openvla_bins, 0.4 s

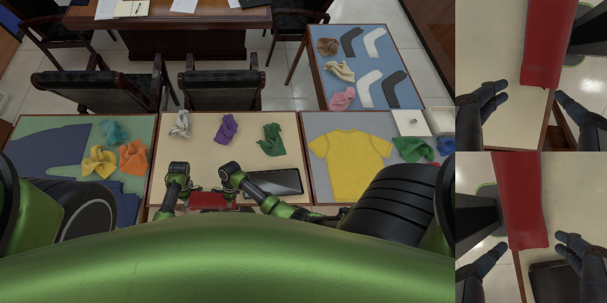R 9 229 956, 0 35 94, 0 -94 35, 75, tips 0 -47 145, 12 46 147, -12 46 147. L -201 223 959, -1 35 94, 3 94 -35, 73, tips 0 46 145, 12 -45 146, -12 -44 146. Base. Head 0 69. Camera 1808, 0 -36 -93

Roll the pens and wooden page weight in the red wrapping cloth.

130 130 130 127 128 128 154 128 128 128 128 128 128 128 128 128 132 132 128 128 128 129 149 128 128 128 128 128 128 128 128 128 128 128 128 128 128
